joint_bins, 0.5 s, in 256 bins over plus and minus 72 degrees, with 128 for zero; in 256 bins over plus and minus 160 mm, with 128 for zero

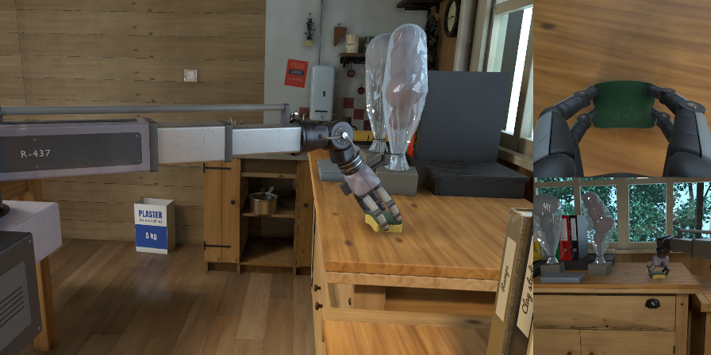R joints 62 131 147 -10 -56 107, 436 -806 28, 14 -55 -82, -97 -24 0, 69, tips 19 -42 147, 18 43 146, -18 44 146, -18 -41 147. Torso joints 812. Camera -643 -578 376, 97 6 -23, 7 -100 2

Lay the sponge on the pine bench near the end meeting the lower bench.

127 129 129 127 128 130 137 128 128 128 128 128 128 128 126 128 128 126 128 128
